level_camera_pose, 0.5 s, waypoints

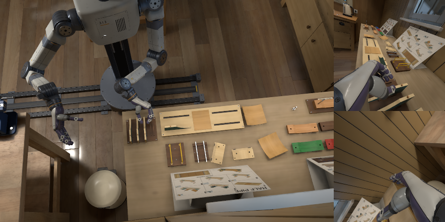R -394 1194 348, 90 9 -43, -44 34 -83, 96, tips 15 -12 123, 21 106 124, 4 106 125, -13 107 122, -28 104 102. L -103 1426 472, 5 58 -81, -100 0 -6, 18, tips 15 -30 124, 21 -63 125, 4 -63 125, -12 -64 122, -27 -66 109. Base. Camera 1528, 1 94 35, 100 -1 0
R401799337590509457456534417096t500500500i500500500m500500500r500500500l500500500 L474856368505558419400500494018t500500500i500500500m500500500r500500500l500500500 B500500500

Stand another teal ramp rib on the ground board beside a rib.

R402799337590509457457534416096 L474868359509559420401500489018m499500500r500499500
